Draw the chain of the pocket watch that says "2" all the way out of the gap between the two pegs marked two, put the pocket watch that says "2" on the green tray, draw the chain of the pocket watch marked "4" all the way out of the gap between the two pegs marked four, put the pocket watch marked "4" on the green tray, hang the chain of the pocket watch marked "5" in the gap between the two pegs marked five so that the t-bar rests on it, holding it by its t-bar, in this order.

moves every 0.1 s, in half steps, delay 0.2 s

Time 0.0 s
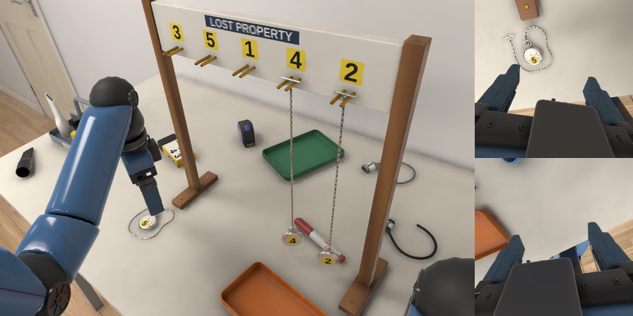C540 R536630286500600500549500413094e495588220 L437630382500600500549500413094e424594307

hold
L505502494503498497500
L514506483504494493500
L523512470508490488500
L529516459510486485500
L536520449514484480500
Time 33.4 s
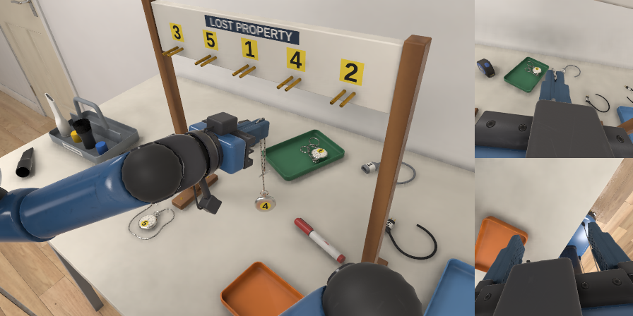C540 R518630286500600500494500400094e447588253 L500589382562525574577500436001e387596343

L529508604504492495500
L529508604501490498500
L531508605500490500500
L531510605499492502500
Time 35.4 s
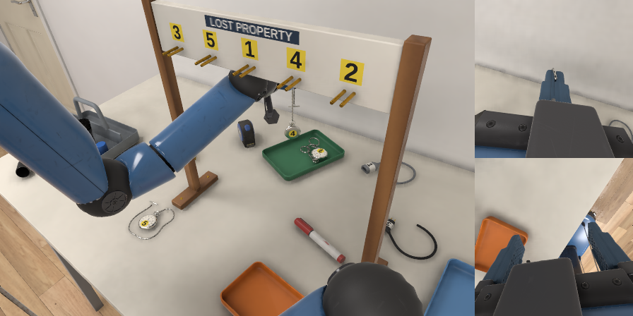C540 R518630286500600500494500400094e447588253 L521599453547532583587500451001e432597356

hold
hold
hold
hold
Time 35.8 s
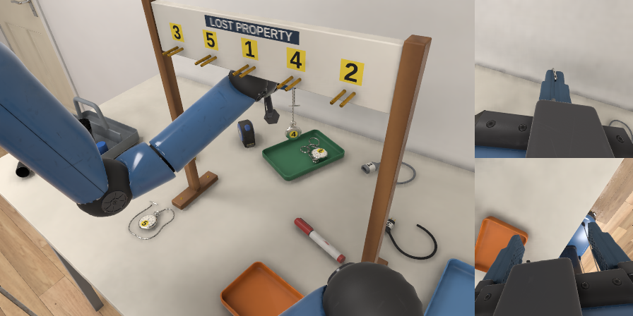C540 R518630286500600500494500400094e447588253 L521599453547532583587500451001e432597356

hold
hold
hold
hold
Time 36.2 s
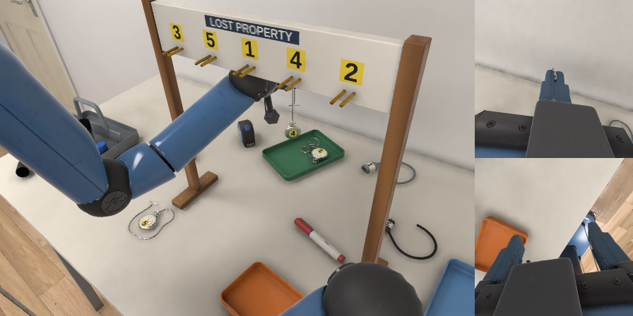C540 R518630286500600500494500400094e447588253 L521599453547532583587500451001e432597356

hold
hold
hold
hold
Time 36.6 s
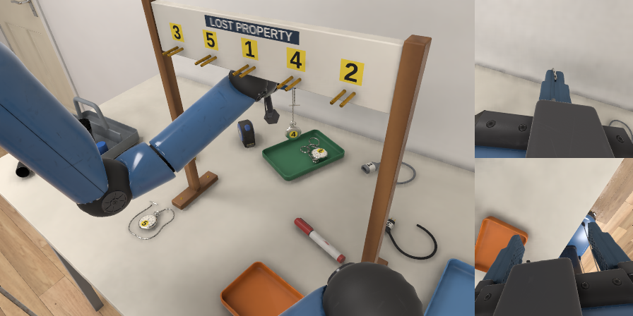C540 R518630286500600500494500400094e447588253 L521599453547532583587500451001e432597356

hold
hold
hold
hold
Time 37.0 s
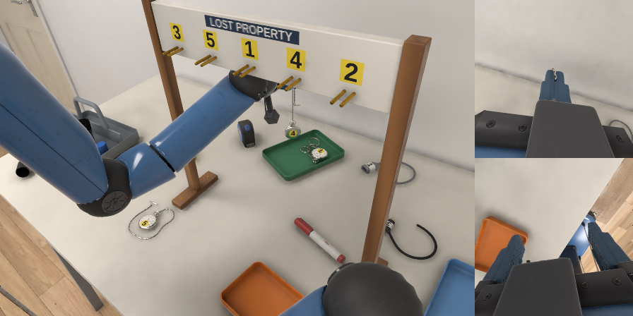C540 R518630286500600500494500400094e447588253 L521599453547532583587500451001e432597356

hold
hold
hold
hold
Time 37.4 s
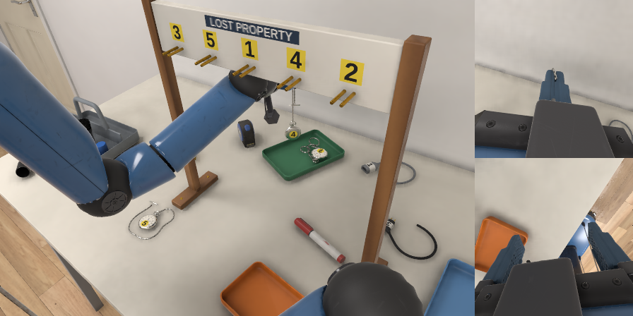C540 R518630286500600500494500400094e447588253 L521599453547532583587500451001e432597356

hold
hold
hold
hold
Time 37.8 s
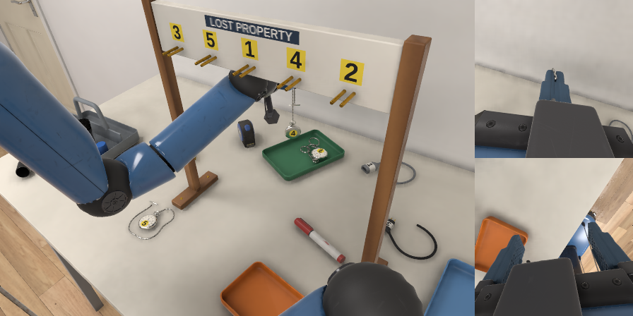C540 R518630286500600500494500400094e447588253 L521599453547532583587500451001e432597356

hold
hold
hold
hold
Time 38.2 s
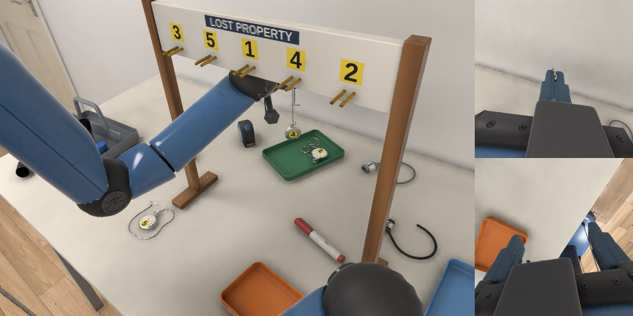C540 R518630286500600500494500400094e447588253 L521599453547532583587500451001e432597356

hold
hold
hold
hold
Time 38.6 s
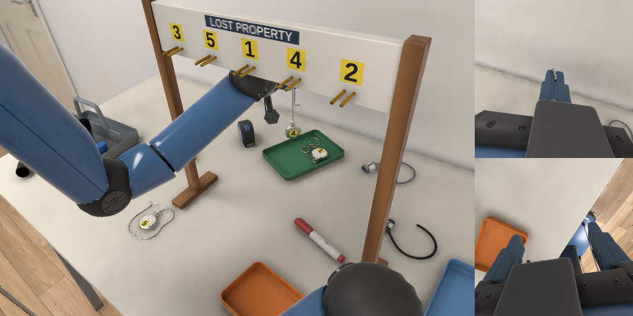C540 R518630286500600500494500400094e447588253 L521599453547532583587500451001e432597356

hold
hold
L501510496499498502500
L499522492497498503500
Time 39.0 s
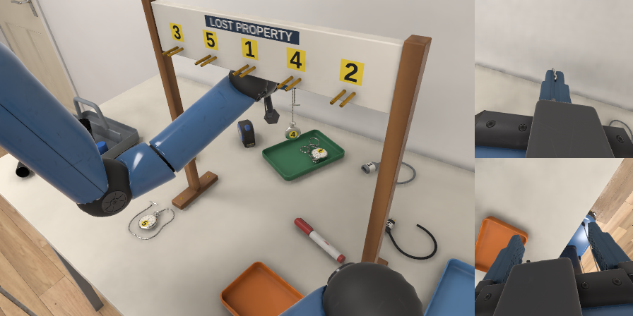C540 R518630286500600500494500400094e447588253 L521599453547532583587500451001e432597356

L500534487496500502500
L497544485495500503500
L494552482492498503500
L490556481490498505500
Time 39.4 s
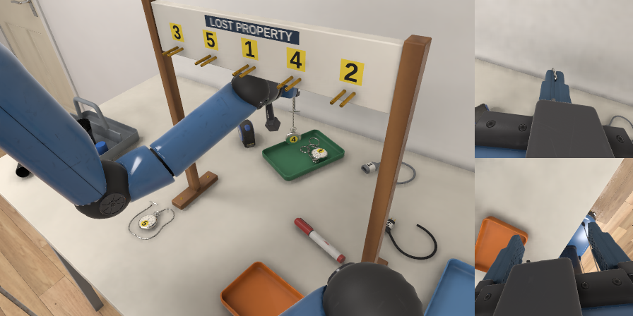C540 R518630286500600500494500400094e447588253 L521604452546534582587500451001e432597355

L488558480489498507500
L490564478486496507500
L494570476479494509500
L500576476473494513500
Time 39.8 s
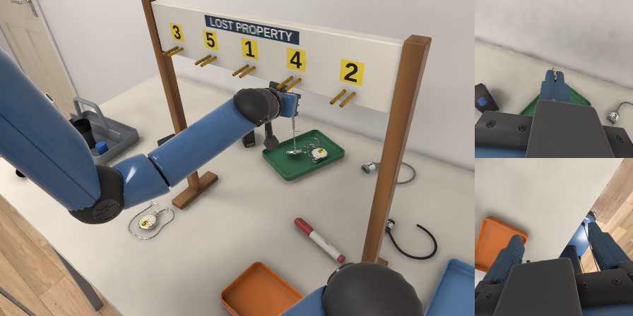C540 R518630286500600500494500400094e447588253 L519618447543543580588500453001e430598353

L505582478464492517500
L507588480460490519500
L506586484460492519500
L502582489462494517500
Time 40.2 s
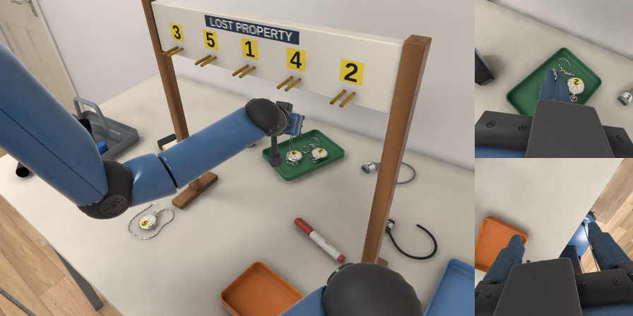C540 R518630286500600500494500400094e447588253 L519633443534560572590500457001e433597355

L498566493467494514500
L497546495477496509532
L497524497486498504500
hold
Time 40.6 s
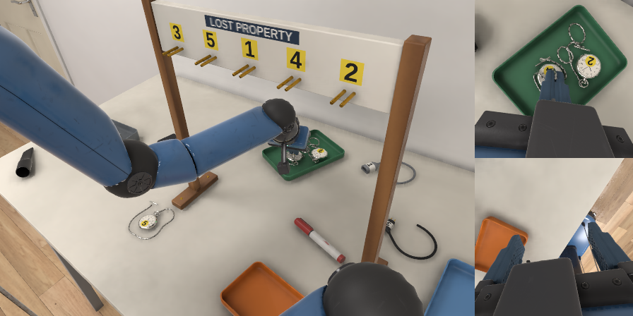C540 R518630286500600500494500400094e447588253 L520652440521583553593500463001e442593362

hold
hold
hold
hold
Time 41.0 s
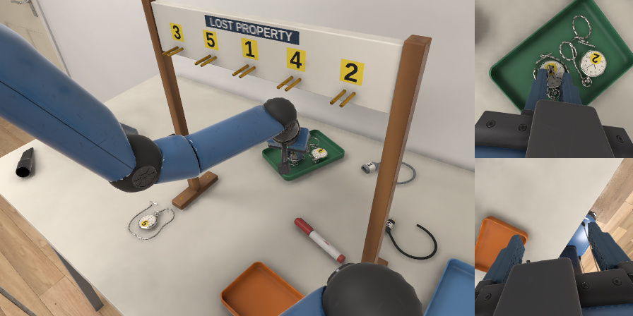C540 R518630286500600500494500400094e447588253 L519654440520585549593500463029e444592364

hold
hold
hold
L500486500
L500474500503500500500
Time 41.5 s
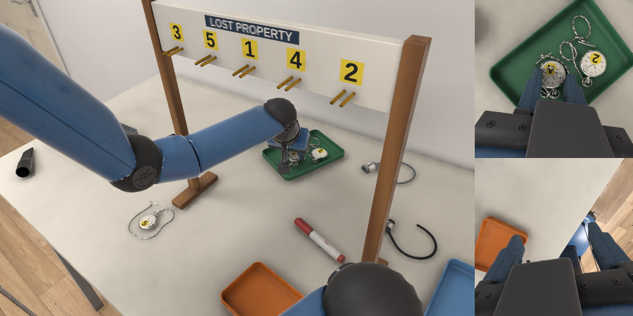C540 R518630286500600500494500400094e447588253 L519654440520585549593500463033e444592364

L498462499504500498500
L498454496
L498450493503498500500
L498456490
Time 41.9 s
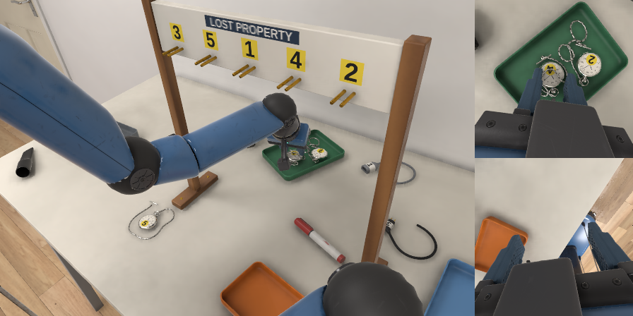C540 R518630286500600500494500400094e447588253 L519649440520584551593500463033e443592363

L498468487499498502500
L498480490497498500500
L500490494
hold
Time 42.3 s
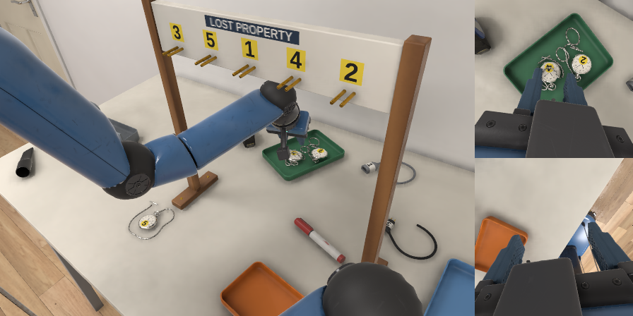C540 R518630286500600500494500400094e447588253 L519639437519584551593500464033e442593361

hold
hold
B499498500
B496492502
B492485505
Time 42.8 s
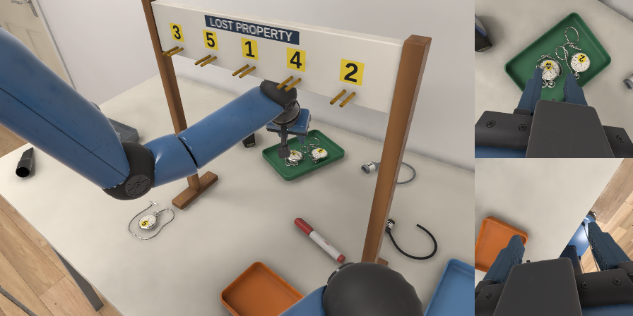C540 R518630286500600500494500400094e447588253 L519638437519584551594500465033e442593361

B487477507
B483470509
B480463511
B478458513
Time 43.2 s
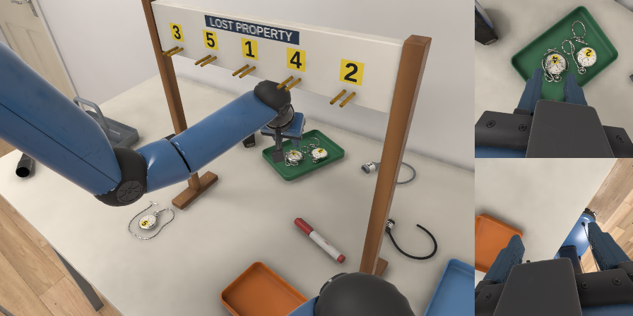C540 R515630283500600500495500400094e444588248 L514639433518584551594500466033e437593356

B477455514
B476453514
B475453514
B475453515
